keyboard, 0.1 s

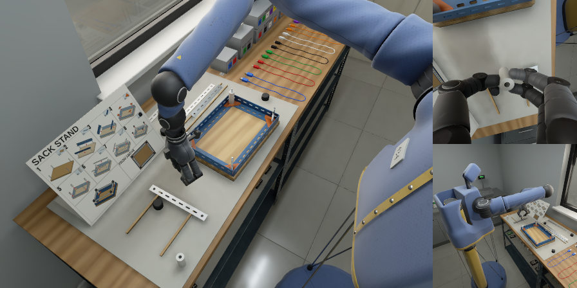R -124 862 581, 4 100 -6, 63 -7 -77, 12, tips 0 -19 158, 15 16 160, -15 16 160. Base. Camera 987, -2 77 64, 100 2 0

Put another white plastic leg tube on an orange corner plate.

> d24 r7 w12 x12
